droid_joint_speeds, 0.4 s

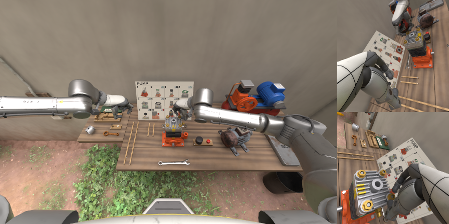R joints 49 46 -65 118 40 -61 38, 588 -67 219, 0 -2 -100, 72 70 -1, 11, tips 17 31 122, 18 70 123, 6 47 79, -11 43 70. L joints 65 80 -86 129 61 -32 24, 549 234 278, 0 0 -100, -61 79 0, 13, tips 16 -30 122, 18 -72 123, 7 -47 80, -11 -43 71. Torso joints 845. Base. Head 0 49. Camera 134 0 781, 66 0 -75, 0 -100 0

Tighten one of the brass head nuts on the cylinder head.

[0.28, 0.12, -0.17, -0.18, 0.94, 0.41, -1.22, 0.90, 0.000, 0.000, 0.000, 0.000, 0.000, 0.000, 0.000, 0.000, 0.000, 0.000, 0.000, 0.002, 0.00, 0.00, 0.00, 0.01, -0.01, 0.00, 0.01, 0.87, 0.000, 0.000, 0.000, 0.000, 0.000, 0.000, 0.000, 0.000, 0.000, 0.000, 0.000, 0.000, 0.000, 0.000, 0.000, 0.000, 0.00, 0.00]
